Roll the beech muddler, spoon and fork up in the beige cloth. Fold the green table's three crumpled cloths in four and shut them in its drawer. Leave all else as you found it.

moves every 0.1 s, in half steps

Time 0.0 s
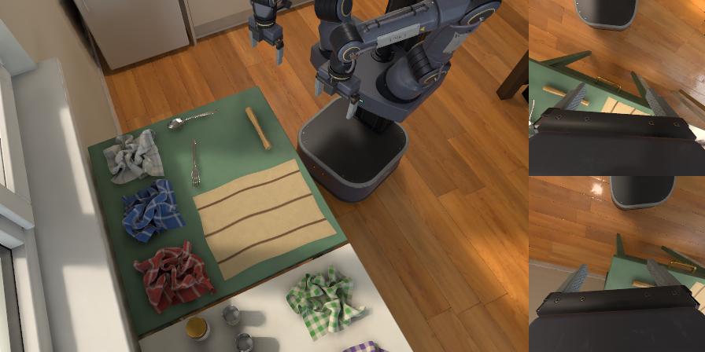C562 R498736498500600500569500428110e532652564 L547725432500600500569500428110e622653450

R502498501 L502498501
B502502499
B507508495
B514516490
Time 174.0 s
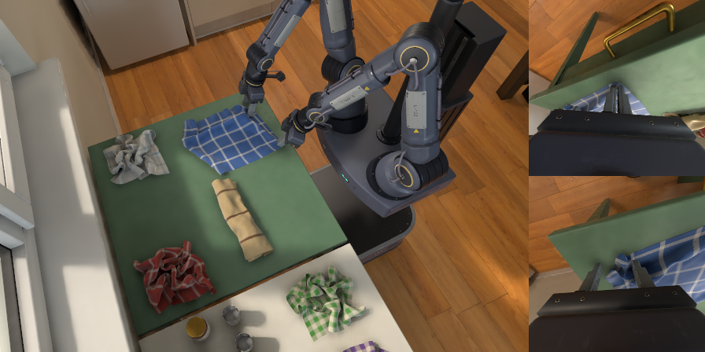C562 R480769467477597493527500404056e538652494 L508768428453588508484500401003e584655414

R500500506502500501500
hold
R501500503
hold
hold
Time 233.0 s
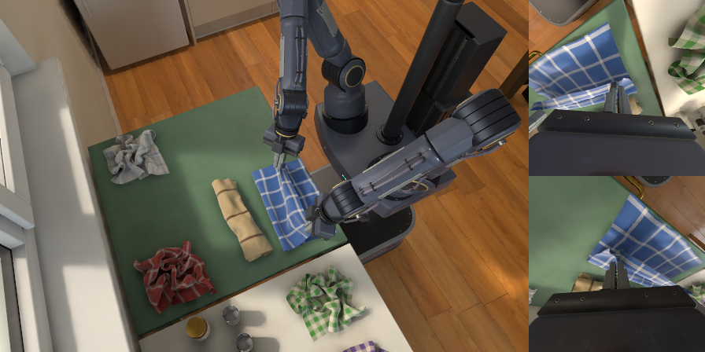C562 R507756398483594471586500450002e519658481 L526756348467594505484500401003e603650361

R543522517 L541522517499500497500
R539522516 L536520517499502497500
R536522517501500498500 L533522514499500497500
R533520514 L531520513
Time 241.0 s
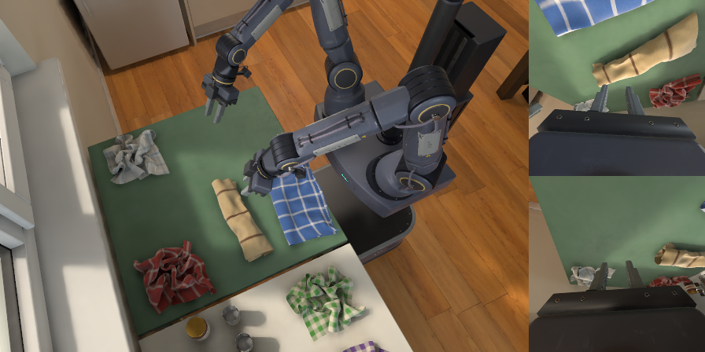C562 R453741435465588467569500427032e530656499 L480739374452588506487500401032e579651377

R449502520495510507500 L431498541503498510500
R449502518495510507500 L430498539501498509500
R449502518495510507500 L431498537501498509500
R452502517495510507500 L433498537501498507500
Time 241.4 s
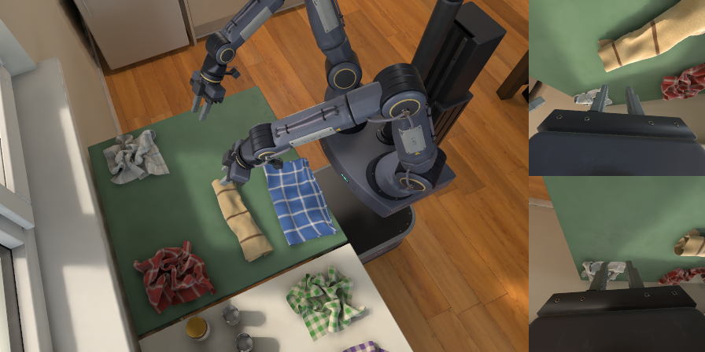C562 R442742439459585466563500423032e525659499 L464739382447585506489500401032e568655383

R452504517494510509500 L434498536503500508500
R451506515494510509500 L432502535501500509500
R450506512495510507500 L433504533501498509500
R450510512495510507500 L433510533501498509500e450538533
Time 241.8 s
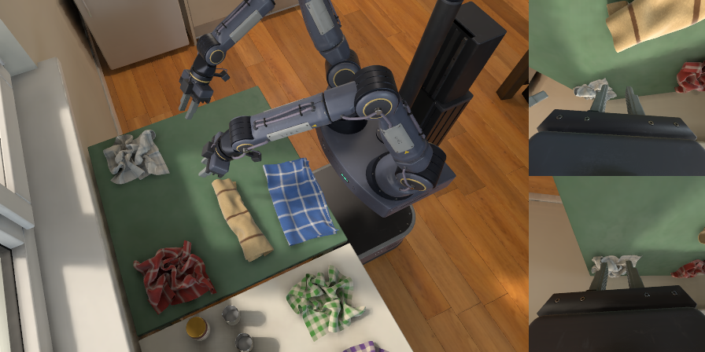C562 R430744442452581466557499418032e520662498 L449740389443582506490500401032e557661388

R450512512494510509500 L431514532501498509500
R451516510496512509500 L431520532501498507500
R451520510496512509500 L431524530501496507500
R451522508496512509500 L430530528501496507500
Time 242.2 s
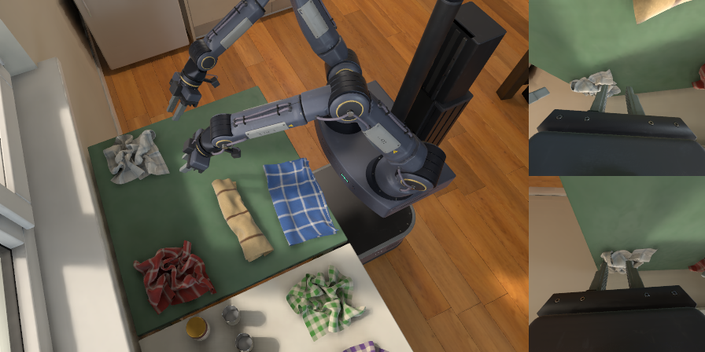C562 R419749444445577468550500414032e513665497 L433745396439579505492500400032e545671395

R451522510497512507500 L430530528501498509500
R453522504497512507500 L433532527501498509500
R455524505496512509500 L434532523501498507500
R462520504496510509500 L445528519502498505500
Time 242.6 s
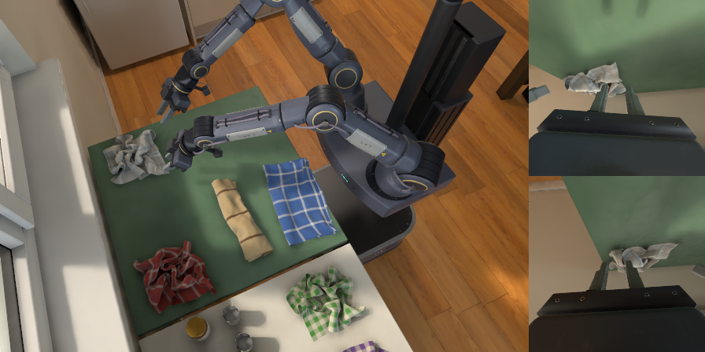C562 R408754445438573470543500410032e506670493 L418752401435576505493500400032e534686398

R468516504498508506500 L457522515500498504500
R480508501498504504500 L472512510
R489504500498502504500 L484508507500500504500
hold
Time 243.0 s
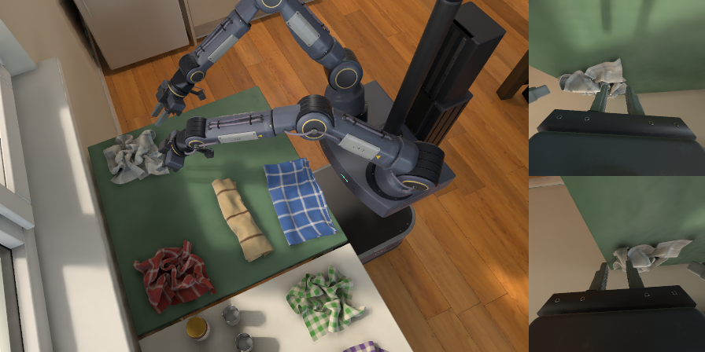C562 R404756446435570471540499408032e503672490 L412756403433574504494500400032e529696399

hold
L503496499500500500500
hold
hold
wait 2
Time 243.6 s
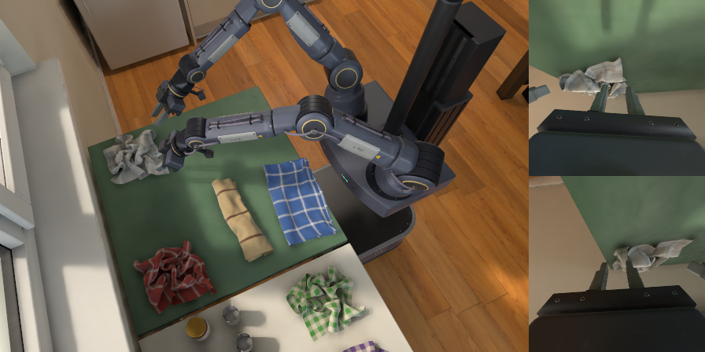C562 R404756446435570471540500408032e502672490 L412755403433574504494500400032e529696399

hold
L503498497
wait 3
R503500497500500500503 L502500501500500500503
R502504494499502502500 L501502503
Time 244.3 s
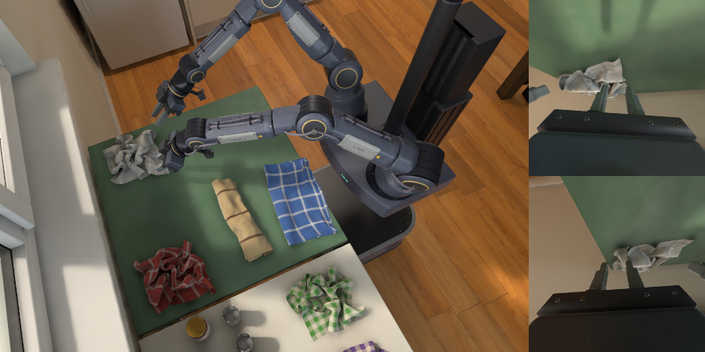C562 R404756446435570471540499408032e502672490 L412756403433574504494500400032e529696399

R503512493498502504500 L498508506
R505516489499500508505 L496512509
R505522489499500508500 L494518510500500500503
R503524486497500507500 L493520512500500500495
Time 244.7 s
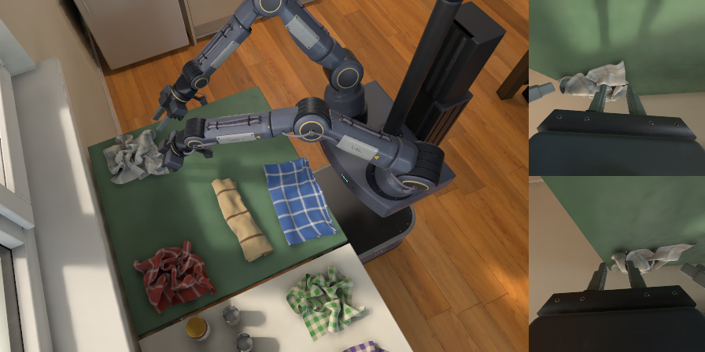C562 R404760444432567471539500408037e501672486 L411758405433575504494500400035e527699400

R501522487497500507500 L494522509
R497518490 L495520507
R494514493 L497518503499500502505
R493514495 L497518501
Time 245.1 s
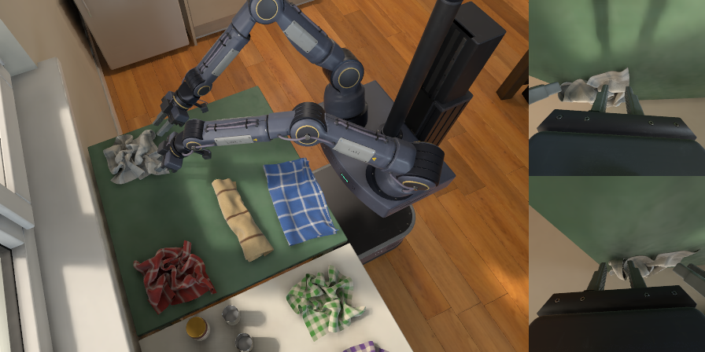C562 R404764442430565470539500408037e499674482 L409763407434575504494500400029e526704400

R491510494 L498516499
R490506494 L498514499
R491504494 L498510499
R493502495 L498508499
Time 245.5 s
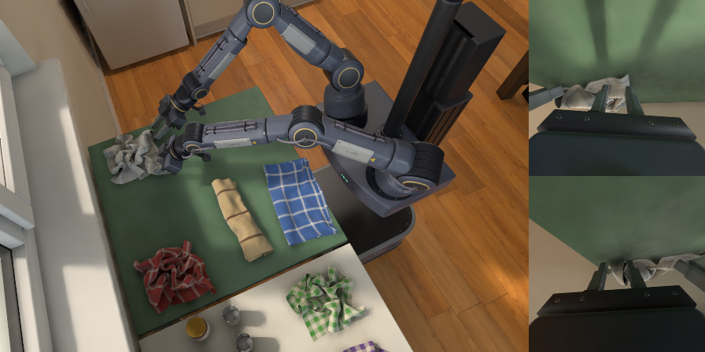C562 R401767441430565470539500408037e497676481 L408767407433574504494500400030e525707400

R497498497 L501504498
R498498499 L503502499
hold
R501498498
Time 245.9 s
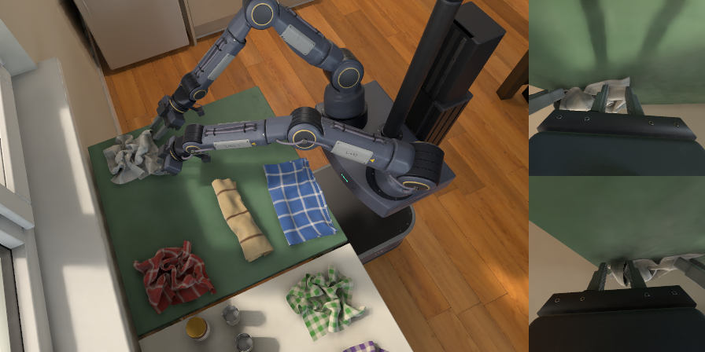C562 R400767440430565470539500408037e496677481 L408768407433574504494500400030e524708400

hold
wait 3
R500498500
R500498500499498502495
R498498499
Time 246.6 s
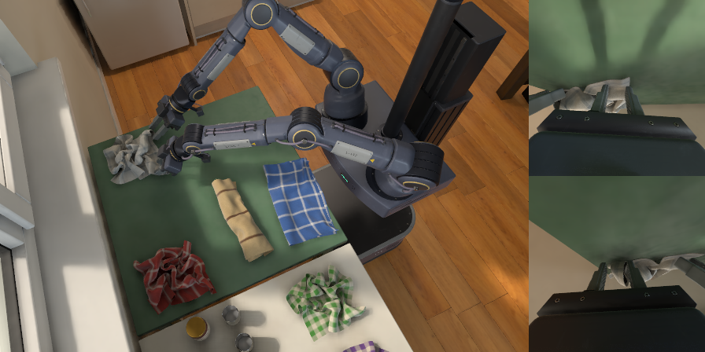C562 R400767440430564469540500408037e496678481 L408768407433574504494500400030e524708400

R498498499500500500487
R499498497500500500500
hold
hold
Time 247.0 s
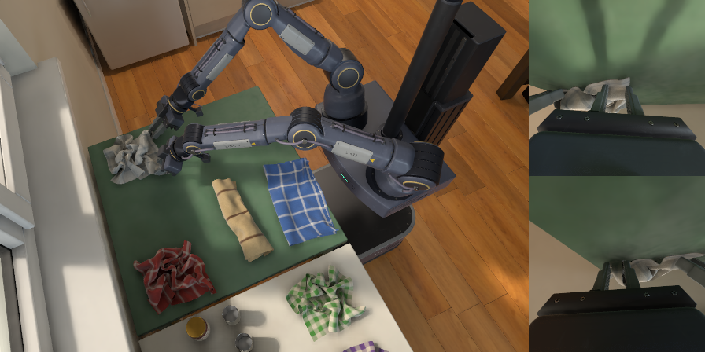C562 R399767440430564469540500408024e495678482 L408768407433574504494500400030e524708400

R503496499500500500490
R501496498500500500490
R500498500501500503496
hold
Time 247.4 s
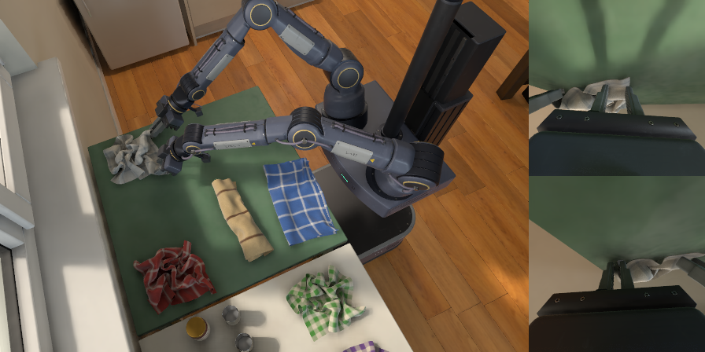C562 R399768440429564469540500408011e495678482 L408768407433574504494500400030e524708400

R503498499500500500500
hold
R503496499500500500495
R503496499500500500495
